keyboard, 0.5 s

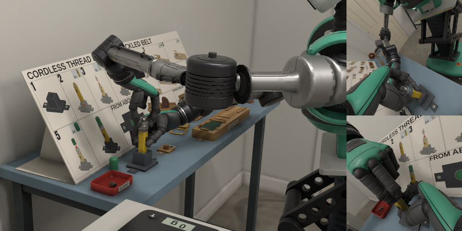R -65 464 1207, -30 44 -85, -94 1 33, 15, tips 15 32 123, 24 62 125, 6 61 125, -10 43 56, -22 42 51. L -65 407 1203, -4 100 4, -77 -1 -64, 20, tips 16 -29 124, 24 -64 125, 7 -64 125, -10 -43 56, -22 -42 51. Camera 530, 1 31 95, 100 -3 0

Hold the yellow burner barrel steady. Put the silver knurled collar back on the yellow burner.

R> x14 thumb 0 3 -2 index 0 -1 0 middle 0 -1 -1 L> k1 q45 l2 z8 thumb 0 9 1 index 0 -8 1 middle 0 -7 1
